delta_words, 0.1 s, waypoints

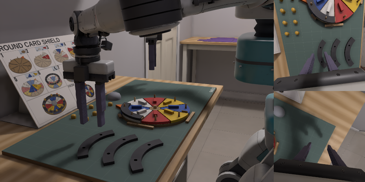R 71 255 1255, 1 100 0, 17 0 99, 71. L -128 285 672, 0 100 1, 93 0 -37, 43. Base. Camera 359, -1 29 96, 100 2 0

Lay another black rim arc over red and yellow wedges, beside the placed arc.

R right 0 tipaway 0 L left 8 down 11 near 13 cw 4 B500500500
